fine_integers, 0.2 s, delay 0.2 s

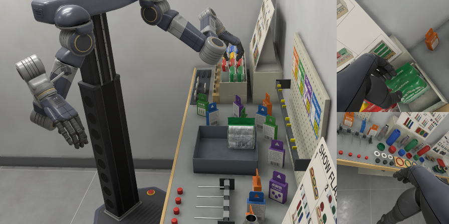R 291 -445 1108, 0 -1 -100, 100 0 0, 96, tips 15 -12 123, 21 106 124, 4 106 125, -13 107 122, -28 104 102. L 262 531 1022, 1 1 -100, -88 -47 -2, 34, tips 15 -22 124, 21 -71 125, 4 -71 125, -13 -71 121, -27 -73 109. Base. Camera 1200 -979 1708, -60 64 -48, 76 64 -9
29098,-44532,110825,22172,22182,-79,9600,1496,-1206,12305,2111,10566,12423,396,10633,12532,-1254,10669,12162,-2815,10436,10222,26236,53072,102210,-26818,16078,-77,3390,1486,-2232,12380,2095,-7124,12514,384,-7120,12505,-1254,-7144,12138,-2718,-7346,10928,0,0,0

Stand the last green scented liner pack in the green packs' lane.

29082,-44520,110832,22168,22177,-92,9600,1492,-1200,12307,2113,10562,12425,393,10631,12533,-1256,10666,12164,-2816,10434,10224,26281,53155,102455,-26928,16145,58,3426,1500,-2219,12382,2141,-7175,12481,386,-7142,12452,-1254,-7104,12103,-2715,-7363,10928,12,-6,-1
